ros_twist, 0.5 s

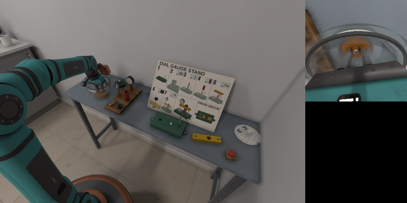R 684 122 46, 17 -1 -99, 7 100 0, 28. Camera 0 -396 653, 72 16 -68, 21 -98 0

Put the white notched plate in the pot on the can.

twist: {linear: {x: -0.001, y: -0.002, z: 0.114}, angular: {x: 0.00, y: 0.00, z: 0.00}}
gripper: {position: 0.028}
